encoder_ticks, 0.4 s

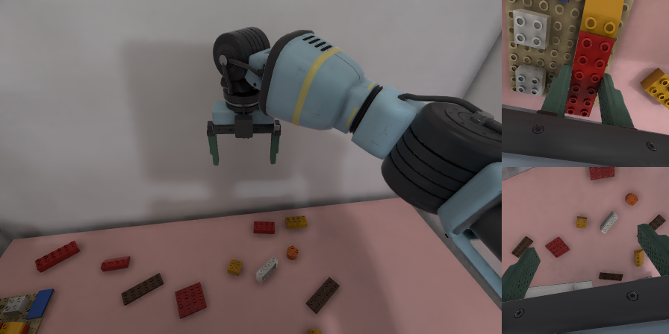R joints 115 0 -79 51 -94 101 -129, 594 -4 313, 0 0 -100, 0 -100 0, 110. L joints 109 85 -120 95 86 -57 -71, 365 558 50, 0 0 -100, -99 -12 0, 31. Torso joints 447. Base. Camera 175 -3 631, 77 -3 -63, -3 -100 0
3356,2045,1148,2629,977,3194,584,110,3291,3012,678,3134,3027,1398,1240,31,447,0,0,2048

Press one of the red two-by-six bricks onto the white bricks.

3358,2037,1147,2614,976,3193,577,110,3263,2989,669,3106,3039,1430,1240,0,447,0,0,2048
